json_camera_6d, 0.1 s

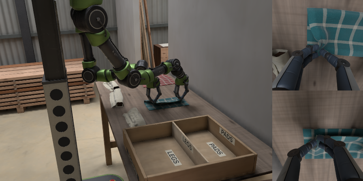R 294 42 1644, 2 93 36, -95 12 -28, 0, tips 0 -10 146, 12 7 147, -12 8 147. L 111 62 1615, 4 94 34, 97 -11 20, 0, tips 0 13 145, 12 -5 148, -12 -3 146. Base. Camera 685, -4 -94 -35
{"right": {"position": [0.294, 0.042, 1.644], "rotation": [0.308, 0.337, -0.890, -0.951, 0.124, -0.283], "gripper": 0.000, "thumb": [0.000, -0.010, 0.146], "index": [0.012, 0.007, 0.147], "middle": [-0.012, 0.008, 0.147]}, "left": {"position": [0.111, 0.062, 1.615], "rotation": [-0.223, -0.327, 0.918, 0.974, -0.112, 0.197], "gripper": 0.000, "thumb": [0.000, 0.013, 0.145], "index": [0.012, -0.005, 0.148], "middle": [-0.012, -0.003, 0.146]}, "base": [0.000, 0.000, 0.000]}

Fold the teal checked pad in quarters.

{"right": {"position": [0.297, 0.060, 1.641], "rotation": [0.305, 0.339, -0.890, -0.952, 0.124, -0.279], "gripper": 0.000, "thumb": [0.000, 0.002, 0.141], "index": [0.012, -0.001, 0.144], "middle": [-0.012, -0.001, 0.144]}, "left": {"position": [0.114, 0.079, 1.611], "rotation": [-0.223, -0.326, 0.919, 0.974, -0.114, 0.196], "gripper": 0.000, "thumb": [0.000, 0.004, 0.142], "index": [0.012, 0.006, 0.143], "middle": [-0.012, 0.003, 0.143]}, "base": [0.000, 0.000, 0.000]}
